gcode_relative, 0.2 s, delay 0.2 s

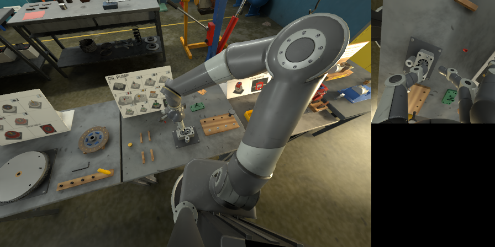R 372 272 133, -1 0 -100, 74 67 0, 24, tips 0 -25 176, 30 125 157, 0 23 178, -30 125 157. Base. Head 8 60. Camera 6 166 792, 50 7 -87, 14 -99 0

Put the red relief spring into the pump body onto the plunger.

G91 G1 X21.5 Y31.4 Z-20.4 A-0.2 B0.0 C12.6 S24.4
